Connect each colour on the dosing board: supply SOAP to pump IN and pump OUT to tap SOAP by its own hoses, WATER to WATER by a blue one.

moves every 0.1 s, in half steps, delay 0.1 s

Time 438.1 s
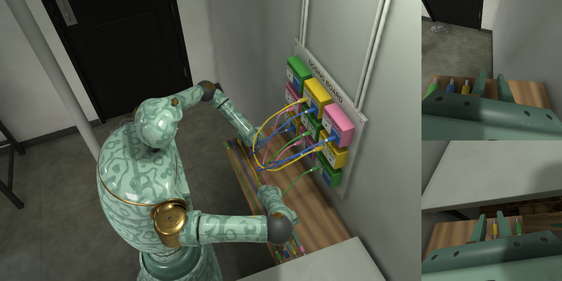C549 R545838402536561430410505457025e523756383 L508843560487562577598496519024e465771557

R538530526496518507500 L489498459502482507500
R520514516499508504500 L494496477501490504500
R506502508 L496496491
R501498504502500501500
R501498502
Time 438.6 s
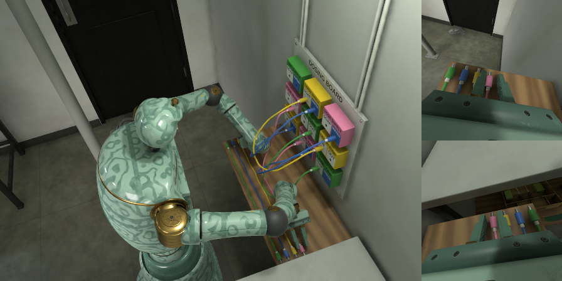C549 R552844407525560424405499469025e521766394 L506843552476560576595499531024e472771549

hold
hold
R500502500501498498500 L500506500
R500510500501496498500 L501514498499498502500
R500518500 L501522498
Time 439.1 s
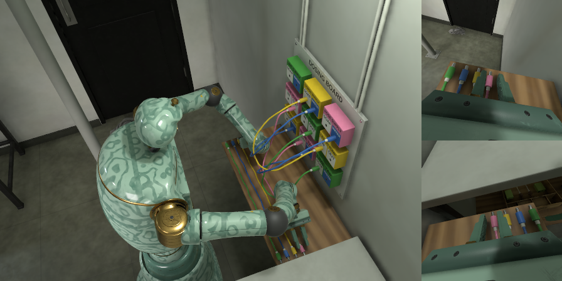C549 R552845407526560424405500468025e521766394 L506844552475560576595500531024e472771549

R500524500 L498526499
R500526500 L498526501
R498524499 L498524499
R498514499 L501514498
hold
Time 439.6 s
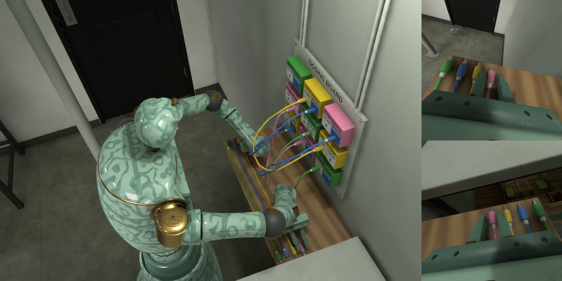C549 R552851407526560424406500467025e520771395 L506851552474560576595501532024e472776546

R500500500
R500500500501500498476 L498500499498500499476
hold
hold
hold
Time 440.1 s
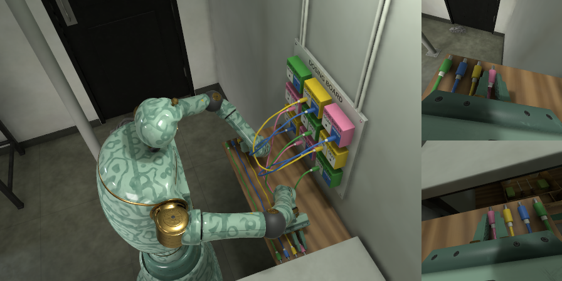C549 R553851407527560425406501467015e520772395 L506851552475560576595500532014e472777546

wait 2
R498490501 L499490498
R497478503 L501480496
R496462507502498499500 L506466493501504496500
R497452510504494495500 L514460494502508494500
R503450511508488488500 L530466498503514488500
R509454511511482482500 L546478505505522483500
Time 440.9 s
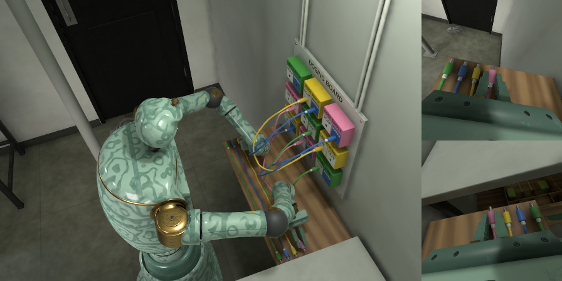C549 R552844409530561426406503465015e522766394 L507845551478561577596498529014e472772548

R511458512514478481500 L557484510504528478500
R507458512514478479500 L561486513502530478500
R496456513514478479500 L556484516503532476500
R485452516513476483500 L547484516502534478500
R465450519511476491500 L531482515500534479500
